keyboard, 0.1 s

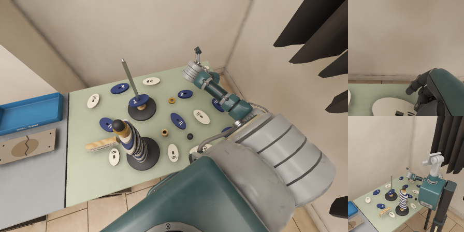R 189 609 528, 4 88 48, 100 0 -8, 47, tips 15 4 124, 15 89 126, 7 44 74, -10 40 66, -22 39 59. Base. Head -34 63. Camera 654, 0 89 45, 100 0 0

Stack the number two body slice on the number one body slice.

> d1 w1
